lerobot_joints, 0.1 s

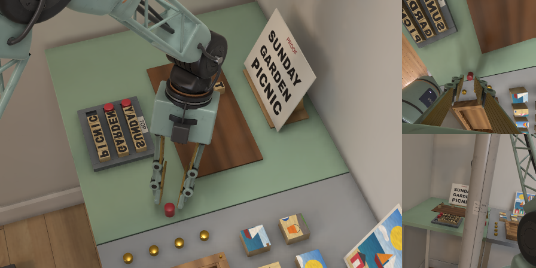R joints -24 35 112 -10 54 -31, 588 193 64, -26 -27 -93, 87 -48 -10, 35. Torso joints 16. Camera 397 -495 1274, 20 55 -81, 94 -33 1
{"j1.pos": -23.9, "j2.pos": 35.3, "j3.pos": 111.8, "j4.pos": -10.5, "j5.pos": 53.8, "j6.pos": -30.6, "grip.pos": 20, "t1.pos": 16.0}

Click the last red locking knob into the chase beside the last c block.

{"j1.pos": -21.0, "j2.pos": 30.5, "j3.pos": 119.0, "j4.pos": -5.5, "j5.pos": 40.6, "j6.pos": -35.5, "grip.pos": 20, "t1.pos": 15.9}
